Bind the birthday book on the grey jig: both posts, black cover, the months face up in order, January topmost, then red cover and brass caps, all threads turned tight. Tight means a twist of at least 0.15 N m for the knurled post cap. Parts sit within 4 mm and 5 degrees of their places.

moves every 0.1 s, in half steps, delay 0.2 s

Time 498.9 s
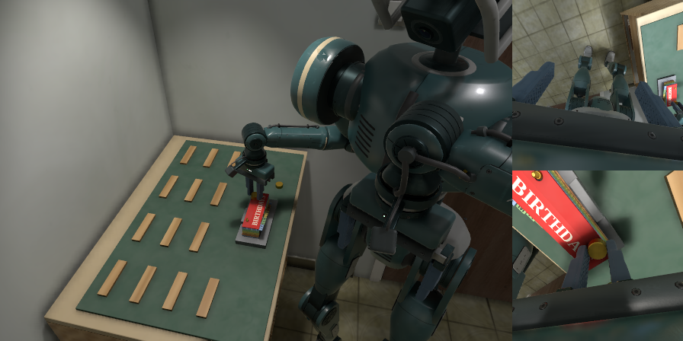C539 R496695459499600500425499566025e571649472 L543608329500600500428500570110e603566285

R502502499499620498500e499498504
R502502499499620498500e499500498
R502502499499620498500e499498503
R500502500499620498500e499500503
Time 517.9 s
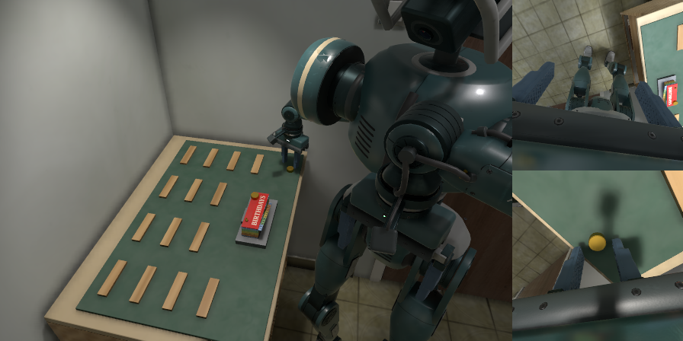C539 R526705509500600500422500563040e591630473 L543608329500600500428500570110e603566285

R500520500
hold
R499502498
R500500500500500500479
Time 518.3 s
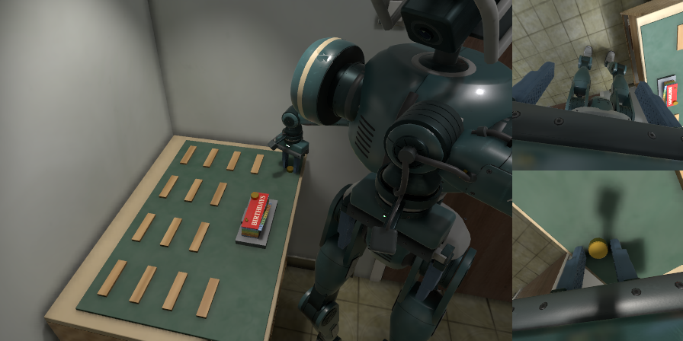C539 R526710509500600500422500562035e590632473 L543608329500600500428500570110e603566285

hold
hold
hold
R500502500
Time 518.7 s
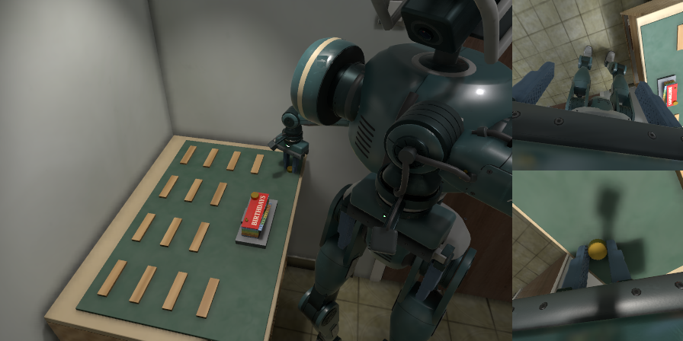C539 R526711509500600500422500562025e589632473 L543608329500600500428500570110e603566285

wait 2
R498488501
R494474496500496500500
R486462477500488500500
R475456454500476500500
R463460430500452500500
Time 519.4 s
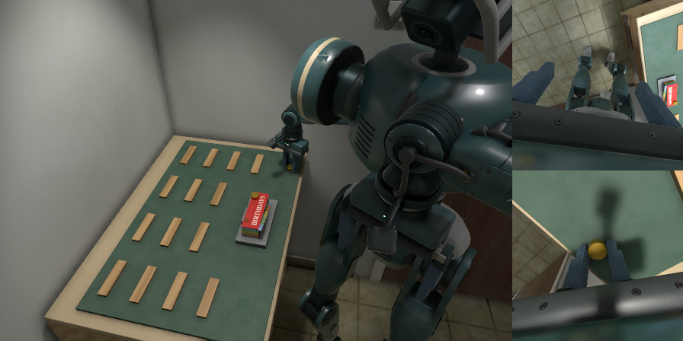C539 R526708509500600500421500562025e590631474 L543608329500600500428500570110e603566285

R458470417497430499500e497502503
R458476417497418499500e491512503
R459478423498414501500e486508513
R462478428500412500500e482510515
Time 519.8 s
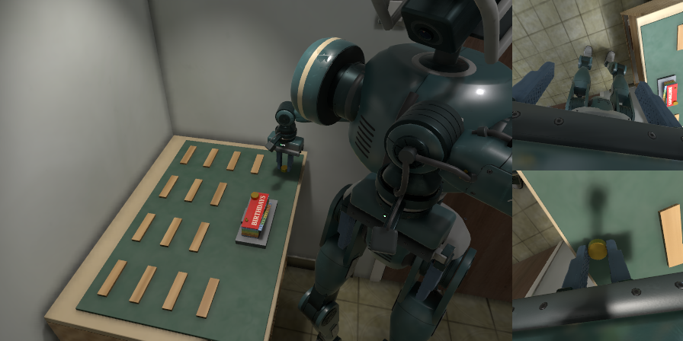C539 R519700495500600500405500532025e591629475 L543608329500600500428500569110e603566285

R465480430498412501500e478520510
R466480431498414501500e473522514
R466482433498414501500e468526511
R466482433500414500500e460520525
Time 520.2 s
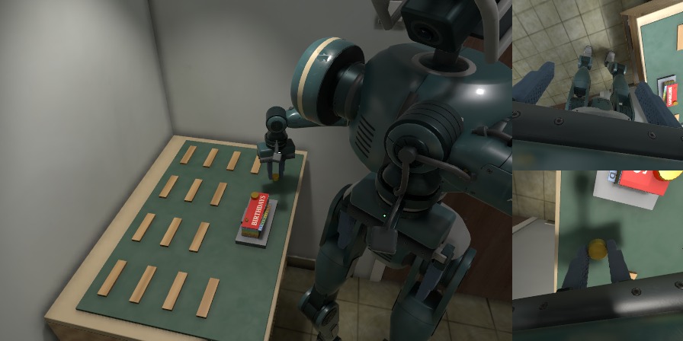C539 R511695479500600500405500468025e587632477 L543608329500600500428500570110e603566285

R466484433500414500500e446510544
R465490430497412499500e432508555
R462496426497414499500e417512552
R459500419498416501500e394514554
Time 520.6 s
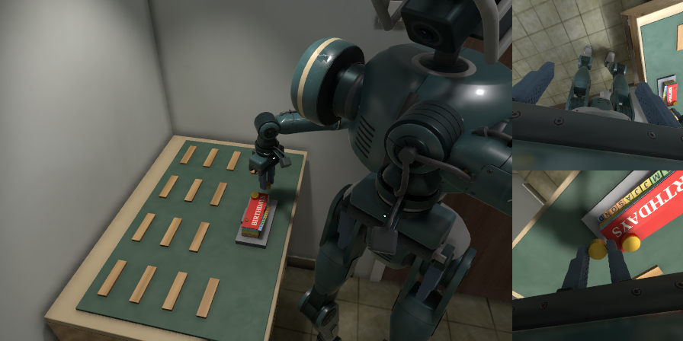C539 R505691465500600501444501417025e578636483 L543608329500600500428500570110e603566285

R457502411498418501500e376518545
R460504414498432501500e379528519
R463504424498452501500
R475506445497476499500
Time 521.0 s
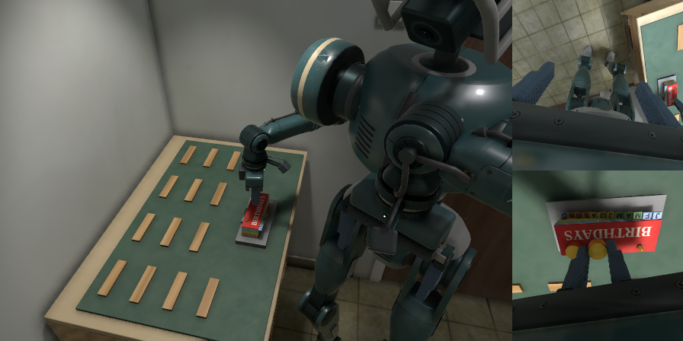C539 R496691447500600500505500400025e556639494 L543608329500600500428500570110e603566285

R484506467e456510494
R493504486500500500500
hold
hold
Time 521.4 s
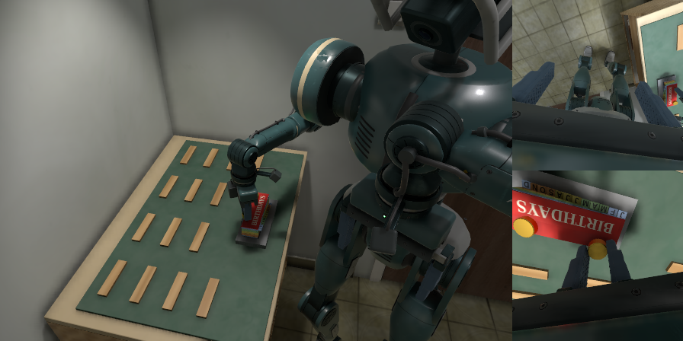C539 R490692435500600500527500404025e539644493 L543608329500600500428500569110e603566285

hold
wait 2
R501502502
hold
hold
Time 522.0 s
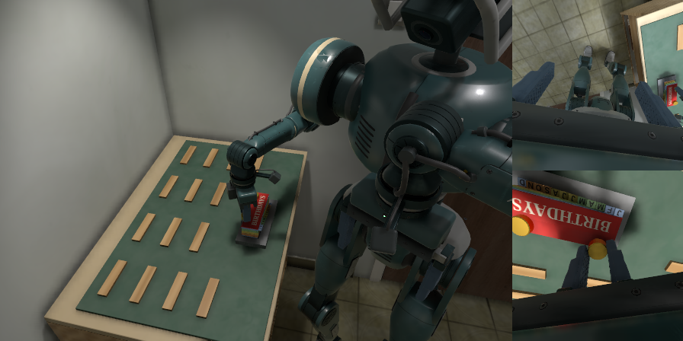C539 R490692435500600500527500404025e538644493 L543608329500600500428500570110e603566285

hold
R504502501
R506504500
R504508501500498500500
R501510502
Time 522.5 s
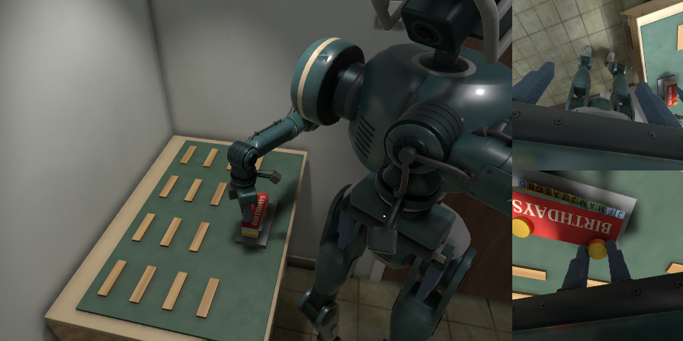C539 R491693435500600500527500404025e539644493 L543608329500600500428500570110e603566285

R500512500
R500512500
hold
R500504500
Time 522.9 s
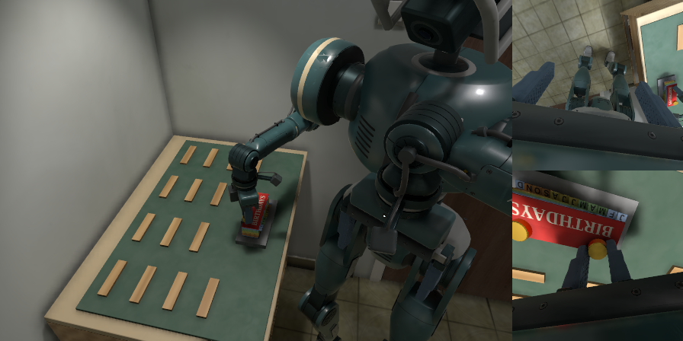C539 R491695435500600500528500404025e539644493 L543608329500600500428500570110e603566285

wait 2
R502504499500508500500
R502504499500522500500
R502504499499560498500e539532461
R502504499499598498500
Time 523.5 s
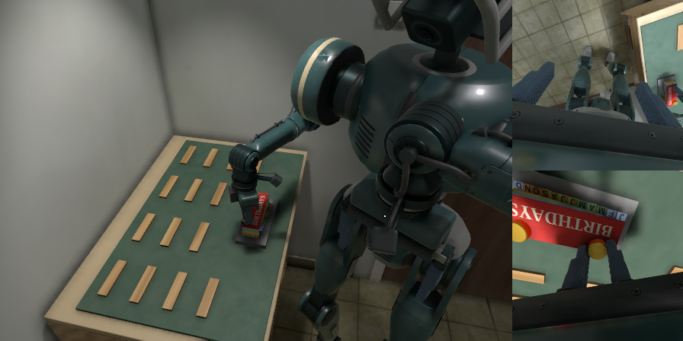C539 R491695435500600500526500403025e540644493 L543608329500600500428500570110e603566285

R503504497501618497500e564550416
R503504497501622497500
R503506497501622497500e555542403
R502506499502620499500
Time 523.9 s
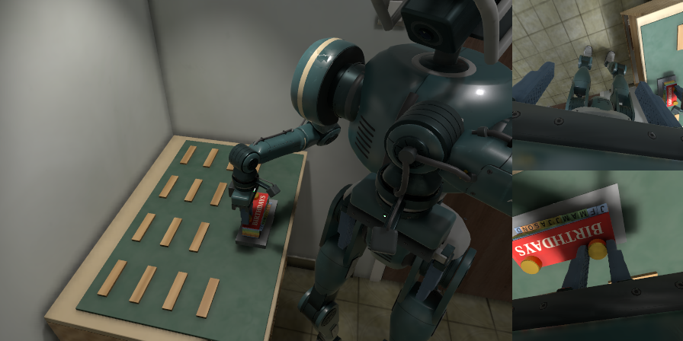C539 R491695435500600500465500406025e550652481 L543608329500600500428500569110e603566285

R502506499501620497500e530520433
R502506499501622497500e512508468
R502506499501622497500e504504488
R504506501501622497500e502502493
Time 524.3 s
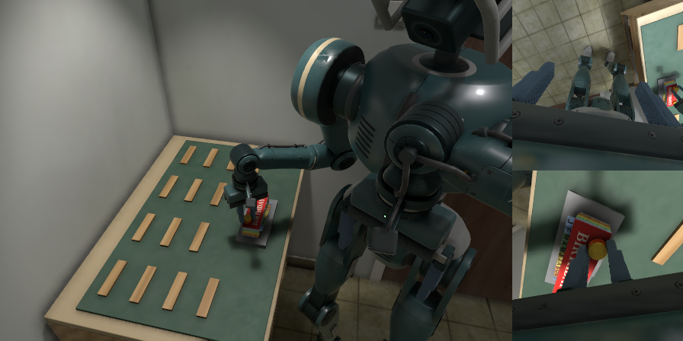C539 R491695435499600500405500468025e558659464 L543608329500600500428500569110e603566285

R504506501501622496500e500500500
R504506501501622496500e499498503
R504506501501622496500e500500500
R504506499501620497500e500500500
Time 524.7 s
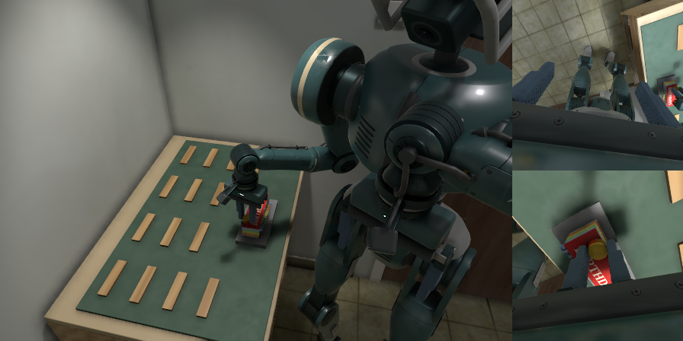C539 R491695435499600501416499554025e559659462 L543608329500600500428500570110e603566285

R502506499501622497500e503502497
R503506501499622498500e502500499
R503506501499622498500e504500501
R503506501501622497500e502498499
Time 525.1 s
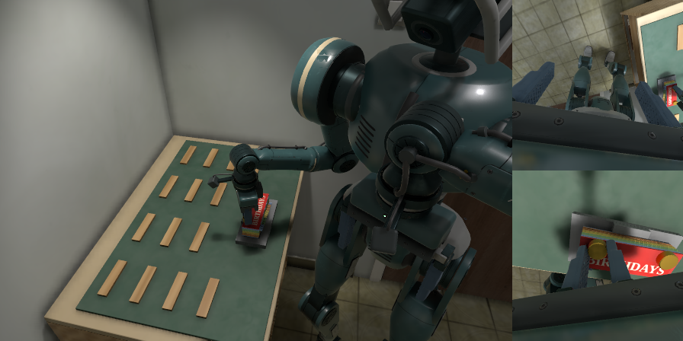C539 R491695435500600501489499599025e559659462 L543608329500600500428500570110e603566285

R504506501501622497500e501498502
R504506501501622497500e501498504
R504506501503620497500e501500502
R504506501503620497500e500500500
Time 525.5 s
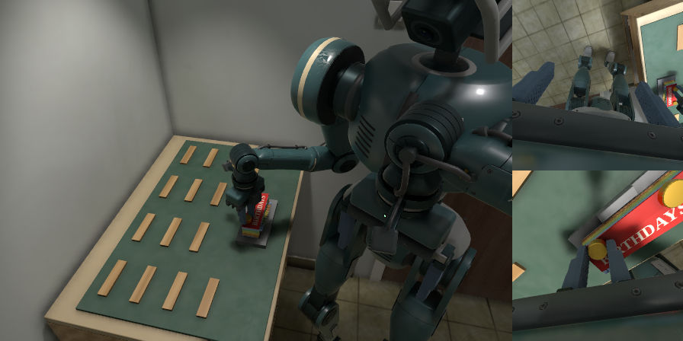C539 R491695435500600500570500571025e559659462 L543608329500600500428500570110e603566285

R505506502501622497500e499498504
R507504502501616496500e503500501
R506504500501588496500e500500500
R506504498501556496500e498500501
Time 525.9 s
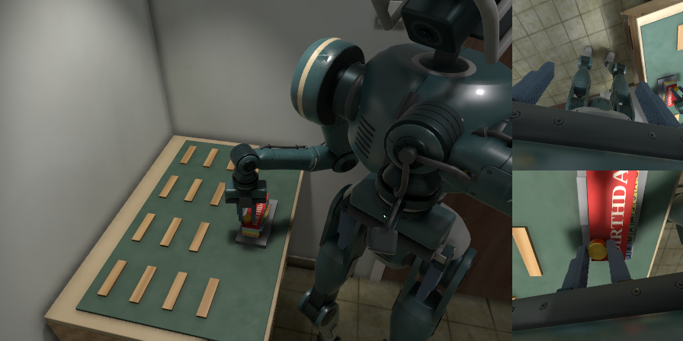C539 R491695435499600500600501491025e559659463 L543608329500600500428500569110e603566285

R506504500501528496500
hold
hold
R504504499499498498510
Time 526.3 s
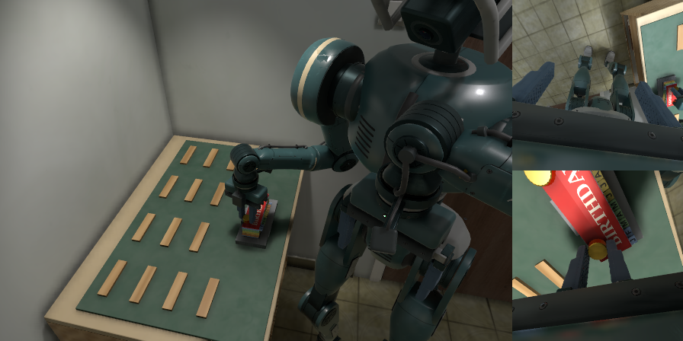C539 R491695435499600501585501447025e559659463 L543608329500600500428500569110e603566285

R503504497499490498500
R499502498499452498500
R498500501497408499500e462476581
R499500503497388499500
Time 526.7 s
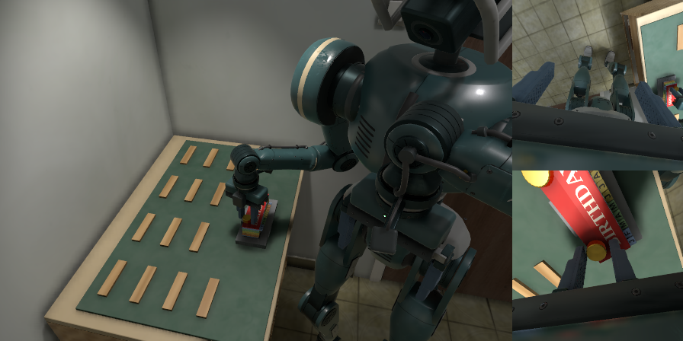C539 R491695435500600501586501450035e559659463 L543608329500600500428500570110e603566285

R501500502497384499500e446458593
R500500500498384501500
R498500501498384501500
R498498501498384501500e429444571
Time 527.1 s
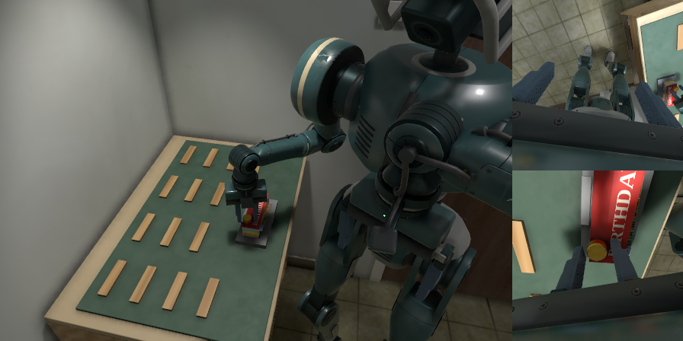C539 R491695435500600501597500523035e550652481 L543608329500600500428500570110e603566285

R500498500498384501500
R500500500498384501500
R498500501498384501500
R498500501498384501500
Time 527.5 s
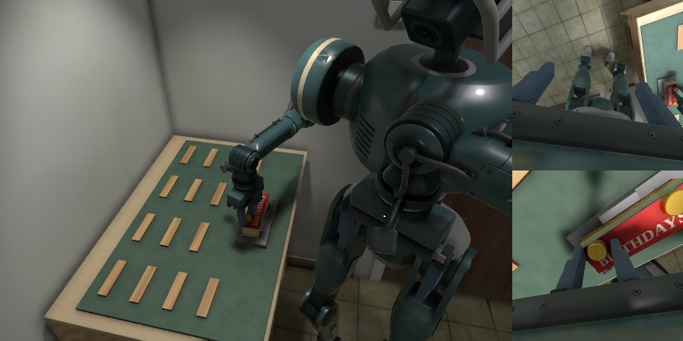C539 R491695435500600501545500589035e535641497 L543608329500600500428500570110e603566285

R497498499500384500500
R497498499500384500500
R498500501498384501500
R500500500498384501500e417426499
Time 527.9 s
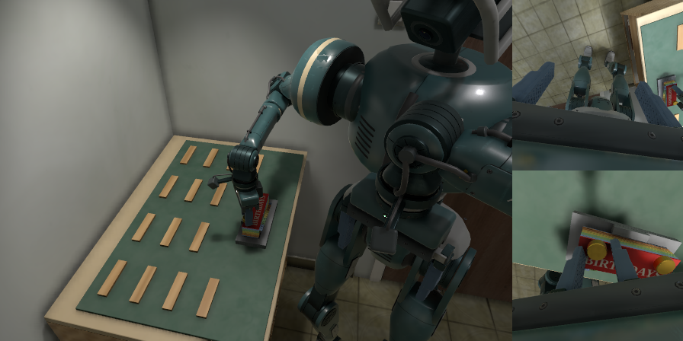C539 R491695435500600500461500592035e518627504 L543608329500600500428500569110e603566285

R500500500500384500500
R499500498500382500500e432442486
R497500499498384501500e468470492
R500500500498384501500e493492498
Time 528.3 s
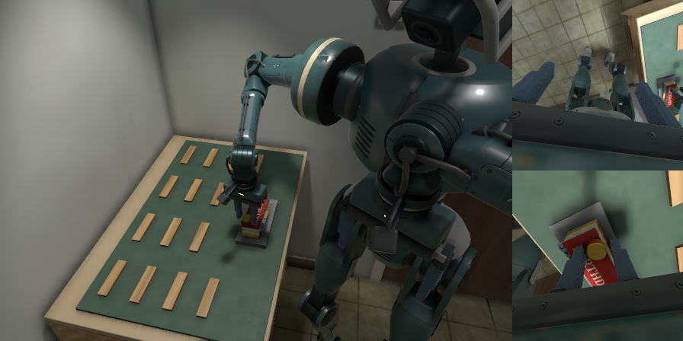C539 R491696435500600501404500529035e500612504 L543608329500600500428500570110e603566285

R500498500500382500500e501500502
R500498500500382500500e503502501
R498500501498384501500e507504502
R500502500498384501500e498498501
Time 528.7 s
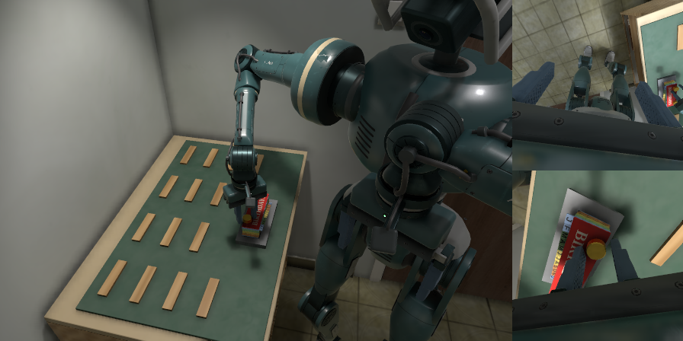C539 R491695435501600500416501446035e496608503 L543608329500600500428500570110e603566285

R500500500499382503500e492494496
R500500500501382502500e497500499
R500500500500390500479e503502501
R501500502500434500500
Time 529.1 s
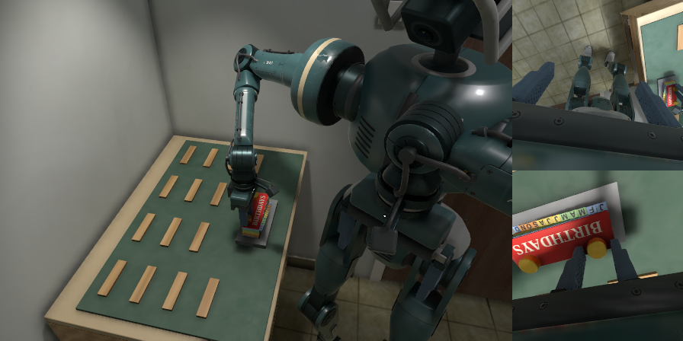C539 R491695435500600500487500401035e496607503 L543608329500600500428500570110e603566285

R500500500500488500500e508506506
R500500500500550500500
R500500500500596500500
R502502499500616500500e582570512
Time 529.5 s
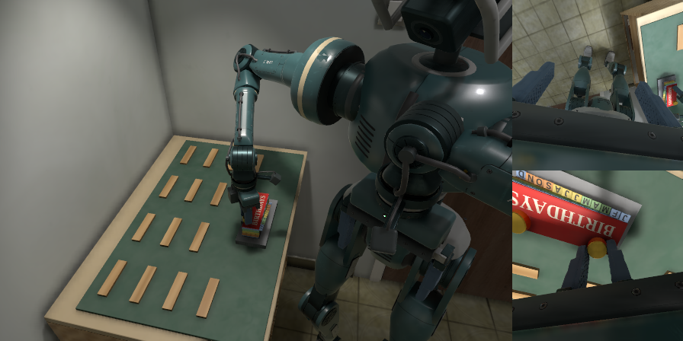C539 R491695435500600501535500406025e496608503 L543608329500600500428500570110e603566285

R502502499500620500500
R502502499499620498500
R502502499499620498500e585572483
R502502499499620498500
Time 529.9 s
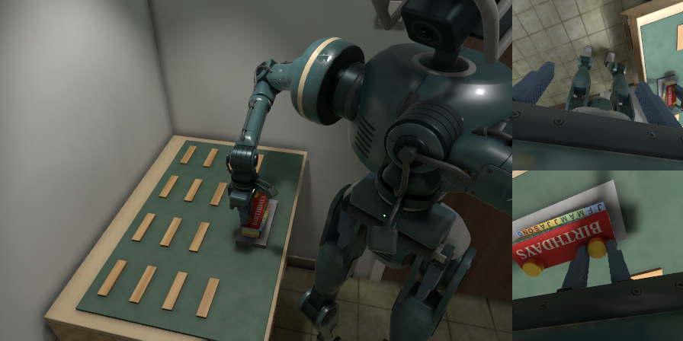C539 R491695435500600501459500409025e512621505 L543608329500600500428500570110e603566285

R502502499502620499500
R502502499502620499500e579568453
R502502499502620499500
R502502499499620498500
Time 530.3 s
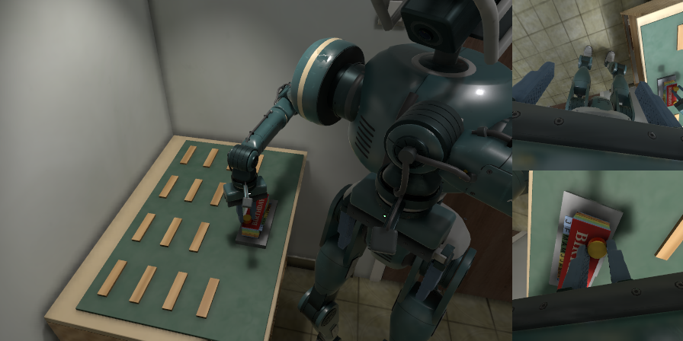C539 R491695435500600500403500475025e529636500 L543608329500600500428500569110e603566285

R502504499499620498500
R501504497501620497500e569552417
R501504497502620499500
R501504497502620499500
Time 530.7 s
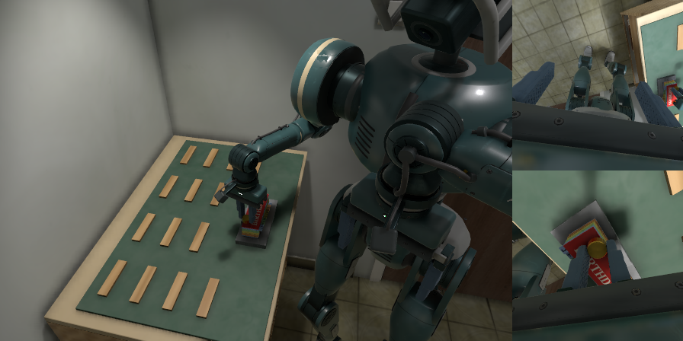C539 R491695435500600500420500560025e545649487 L543608329500600500428500570110e603566285

R502504499499620498500
R502504499499620498500e534524422
R502504499501620497500e516512461
R500504500502620499500e504502492
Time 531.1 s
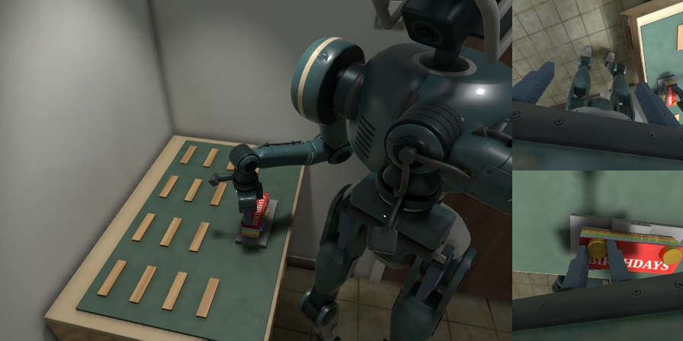C539 R491695435500600500497500600025e557658467 L543608329500600500428500570110e603566285

R501504502502620499500e499498504
R501504504502620499500e499500504
R501504504503620497500e499500503
R501504504503620497500e496498506
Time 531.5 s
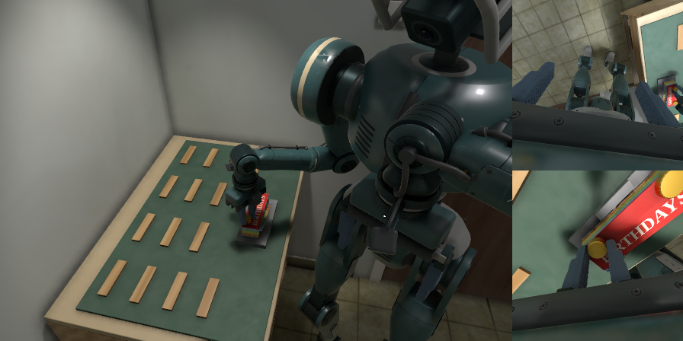C539 R491695435500600500576501565025e559659462 L543608329500600500428500570110e603566285

R503504503503620497500e498498505
R504504505503620497500e499500503
R505504502502616495500e499500503
R505504502501590496500e498500501
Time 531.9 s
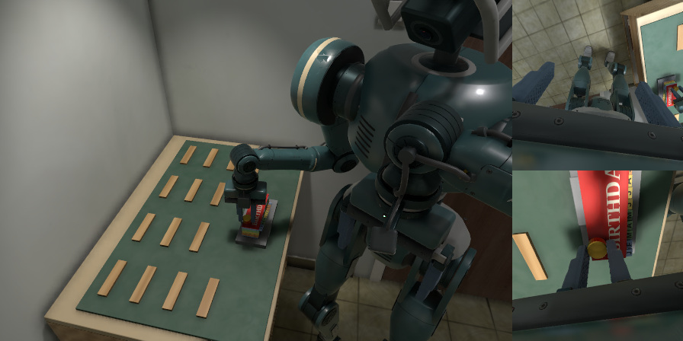C539 R491695435499600500598501481025e559659462 L543608329500600500428500570110e603566285

R504504501501556497500e502502493
R504504501501526497500
R503504501499508498500
R503504501
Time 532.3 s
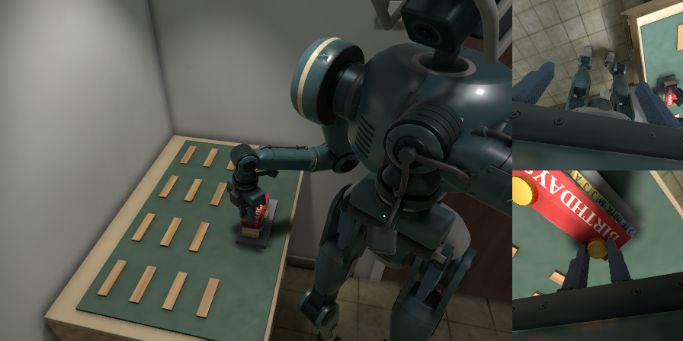C539 R491695435499600501566501425025e560659462 L543608329500600500428500570110e603566285

hold
R500500500500500500500
hold
hold
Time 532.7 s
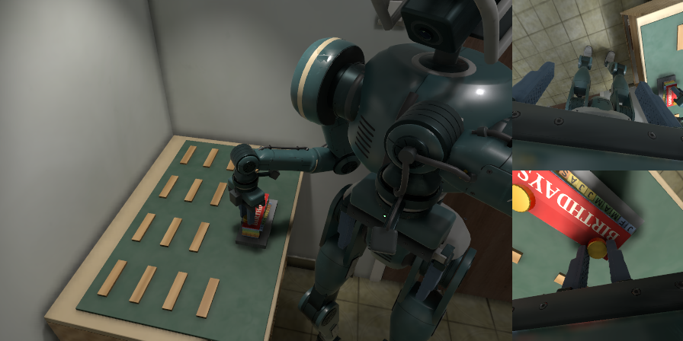C539 R491695435499600500562501422025e560659461 L543608329500600500428500570110e603566285

hold
R502502499499498498510
R502502499499488498500
R500502500499450498500
R499500503498408501500e466478579
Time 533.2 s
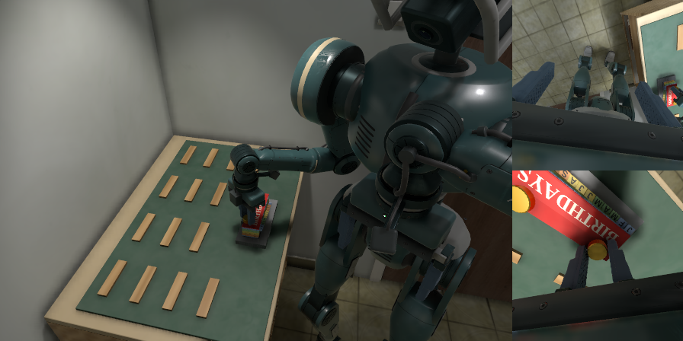C539 R491695435500600500563500422032e560659461 L543608329500600500428500570110e603566285

R499500503498390501500
R498500501498386501500e448460594
R498498501498386501500
R498500501498386501500
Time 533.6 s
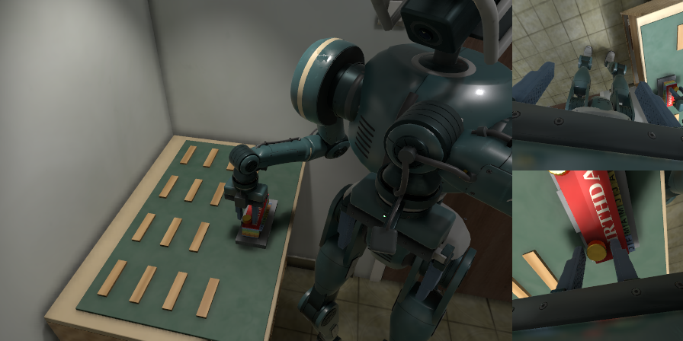C539 R491695435500600501598500478035e554656474 L543608329500600500428500570110e603566285

R500500500498386501500e434448572
R498500501498386501500
R498498501497386499500
R498498501497386499500
